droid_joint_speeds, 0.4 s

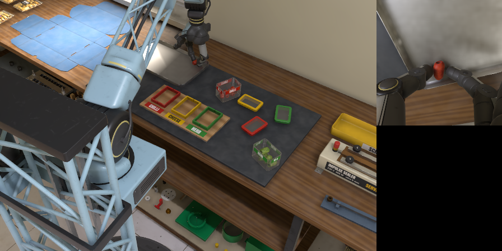R joints -8 60 9 74 -12 48 -43, 851 182 39, -1 -2 -100, 45 89 -2, 22, tips 0 -23 176, 30 120 161, 0 22 178, -30 120 161. Torso joints 487. Base. Camera -445 -563 1119, 61 37 -70, 52 -86 0

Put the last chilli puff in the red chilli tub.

[0.00, -0.01, 0.00, 0.01, 0.00, 0.00, 0.00, 0.91, 0.000, 0.005, 0.000, 0.000, -0.007, 0.006, 0.000, -0.004, 0.000, 0.000, -0.007, 0.006, 0.000, 0.000, 0.000, 0.000]
